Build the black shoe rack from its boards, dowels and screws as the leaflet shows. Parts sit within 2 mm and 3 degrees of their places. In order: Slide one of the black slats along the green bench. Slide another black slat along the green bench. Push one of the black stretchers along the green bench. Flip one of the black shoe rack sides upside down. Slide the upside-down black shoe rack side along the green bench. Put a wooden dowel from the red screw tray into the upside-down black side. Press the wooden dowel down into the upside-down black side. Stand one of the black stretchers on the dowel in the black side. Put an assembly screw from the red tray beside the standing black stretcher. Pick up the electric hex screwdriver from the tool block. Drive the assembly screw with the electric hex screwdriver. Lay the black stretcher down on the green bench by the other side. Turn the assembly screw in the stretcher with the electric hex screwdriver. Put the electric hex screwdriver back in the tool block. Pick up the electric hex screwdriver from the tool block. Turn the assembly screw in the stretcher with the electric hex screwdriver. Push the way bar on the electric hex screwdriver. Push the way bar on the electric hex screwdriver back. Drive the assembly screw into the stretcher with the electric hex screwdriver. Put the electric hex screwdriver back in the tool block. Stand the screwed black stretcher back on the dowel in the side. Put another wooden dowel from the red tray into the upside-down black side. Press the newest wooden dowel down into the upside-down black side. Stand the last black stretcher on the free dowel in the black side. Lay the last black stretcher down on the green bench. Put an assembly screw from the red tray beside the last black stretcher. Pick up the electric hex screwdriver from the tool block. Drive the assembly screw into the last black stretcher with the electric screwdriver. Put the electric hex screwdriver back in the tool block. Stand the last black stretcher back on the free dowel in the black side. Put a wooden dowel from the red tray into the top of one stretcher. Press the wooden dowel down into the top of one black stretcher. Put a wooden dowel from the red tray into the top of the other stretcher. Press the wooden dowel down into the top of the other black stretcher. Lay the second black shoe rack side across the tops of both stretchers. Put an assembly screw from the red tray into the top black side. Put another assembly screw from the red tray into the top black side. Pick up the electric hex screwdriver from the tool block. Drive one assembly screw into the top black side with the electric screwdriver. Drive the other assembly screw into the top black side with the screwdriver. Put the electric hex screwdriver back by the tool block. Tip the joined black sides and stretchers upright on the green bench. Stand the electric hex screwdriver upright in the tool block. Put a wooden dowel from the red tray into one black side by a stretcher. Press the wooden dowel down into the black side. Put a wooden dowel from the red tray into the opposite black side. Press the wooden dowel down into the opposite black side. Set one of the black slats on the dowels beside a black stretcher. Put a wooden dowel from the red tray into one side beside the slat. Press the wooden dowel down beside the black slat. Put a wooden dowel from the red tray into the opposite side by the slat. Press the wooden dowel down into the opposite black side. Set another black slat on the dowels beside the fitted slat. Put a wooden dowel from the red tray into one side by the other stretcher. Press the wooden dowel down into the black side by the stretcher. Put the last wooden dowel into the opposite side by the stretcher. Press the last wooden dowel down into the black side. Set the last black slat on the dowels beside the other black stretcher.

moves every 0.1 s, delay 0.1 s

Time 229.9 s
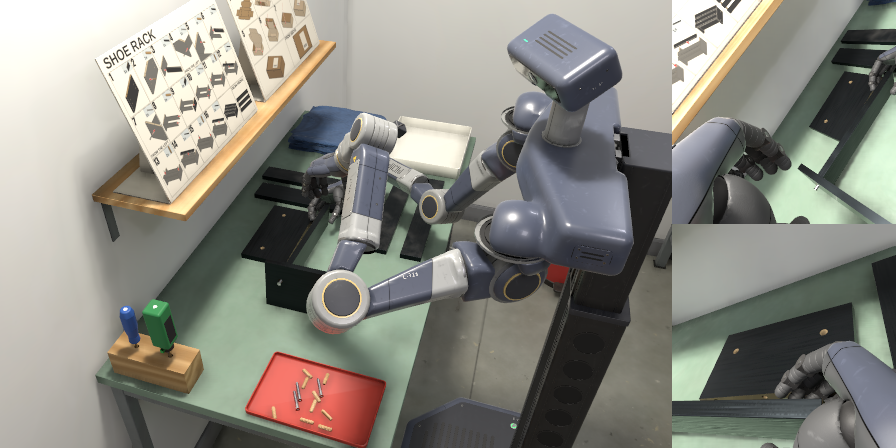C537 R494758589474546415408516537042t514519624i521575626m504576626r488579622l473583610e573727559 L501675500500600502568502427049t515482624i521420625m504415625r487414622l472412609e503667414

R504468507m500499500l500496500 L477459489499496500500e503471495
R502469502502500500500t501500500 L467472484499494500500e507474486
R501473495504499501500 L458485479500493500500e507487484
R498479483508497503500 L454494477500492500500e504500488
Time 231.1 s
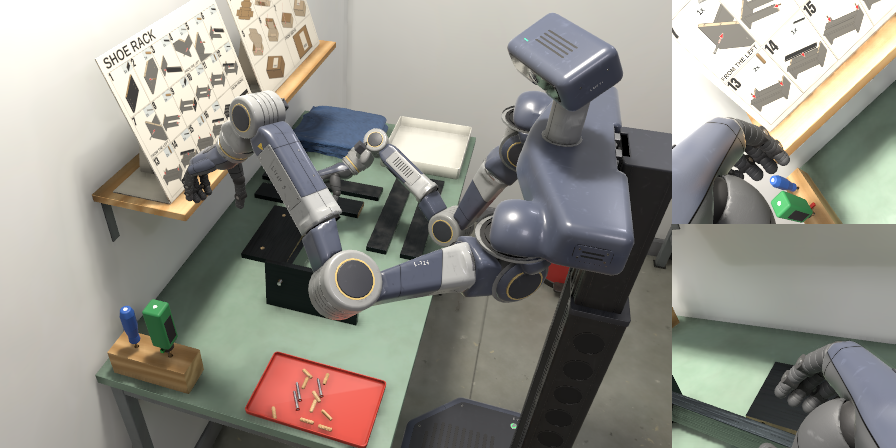C537 R491734567476575439404491527042t515519624i521575626m504575626r488577622l473578610e578732545 L446659476502600501588499453062t515491624i521415625m504414625r487414622l472412609e506653409

R495487469514495504500 L455501480500491500500
R496487469514496504500 L457510481500492501500
R497488469514496504500 L462521483499493501500
R497488468514496504500 L471534487499495501500
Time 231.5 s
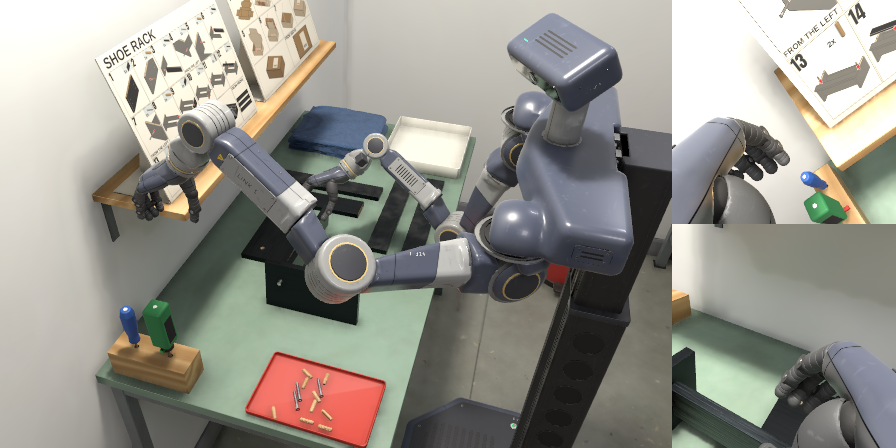C537 R489729554474586455403480517042t515519624i521575626m504575626r488577622l473578610e581734541 L426663466502600501593498464062t515491624i521415625m504414625r487414622l472412609e504651416

R496487468514496504500 L481544492500497501500
R496488469514495504500 L487549494500498501500
R496488469514495504500 L489549494e499527495
R496488469515496504500 L490549496500499500500e501524497
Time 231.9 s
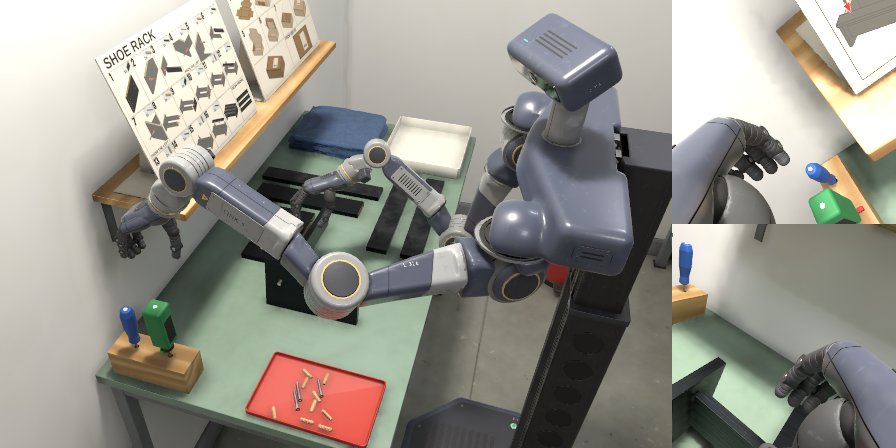C537 R486724541472592473404472505042t515519624i521575626m504575626r488577622l473578610e582735537 L417682462502600501595498468062t515491624i521415625m504414625r487414622l472412609e502660417

R496488469514496504500 L490548496500498500500e500523501
R497489472512496504500 L491544496e501522502
R498490476511496503500 L493538497500499501500
R499493483508498502500 L496527498
